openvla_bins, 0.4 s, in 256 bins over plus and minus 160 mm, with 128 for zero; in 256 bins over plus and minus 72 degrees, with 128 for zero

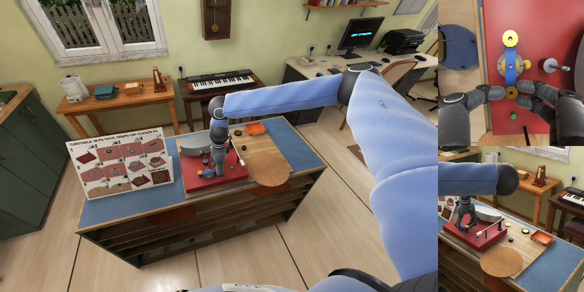R -8 117 897, -3 69 73, -20 -72 67, 19, tips 0 -22 159, 15 19 160, -15 19 160. Base. Head -7 46. Camera 1678, 0 -69 -72

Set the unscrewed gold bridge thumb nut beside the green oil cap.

128 128 128 129 107 107 22 128 126 128 128 123 128 128 123 128 128 128 128 128 128
